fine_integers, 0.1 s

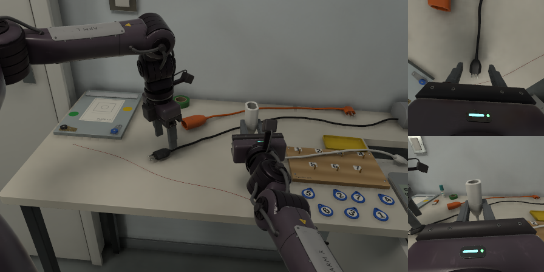R 677 284 131, 62 79 -1, 78 -62 6, 27. L 544 453 58, 11 0 -99, -8 -100 -1, 60. Camera 132 -149 549, 56 62 -55, 76 -65 4
67707,28398,13097,-16803,-8739,-17130,2735,54411,45324,5751,-31257,1220,-1673,6042

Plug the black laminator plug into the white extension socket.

67700,28394,13103,-16802,-8729,-17132,0,54234,45356,4206,-31338,1226,-904,6042
